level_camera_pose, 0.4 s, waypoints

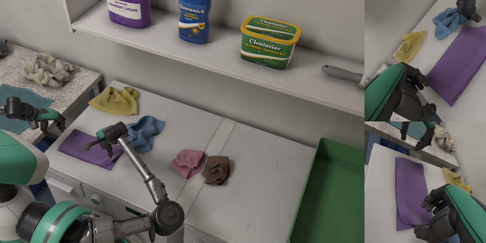R -286 1126 918, 0 100 1, -54 0 84, 38, tips 15 20 124, 21 73 125, 4 73 125, -12 73 122, -28 76 109. L -510 1126 1013, 0 100 0, -72 0 -69, 37, tips 15 -21 124, 21 -73 126, 4 -73 125, -13 -73 122, -28 -75 109. Base. Camera 2066, 0 72 69, 100 0 0
R428781479500600501446500584038t500500500i500500500m500500500r500500500l500500500 L372781503500600500428500431037t500500500i500500500m500500500r500500500l500500500 B500500500

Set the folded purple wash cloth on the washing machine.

R426782481500600501441500581042t500498500i500502500m500503500r500502500l500502500 L372780507500600500428500431029t500495500i500504500m500501500r500501500l500501500
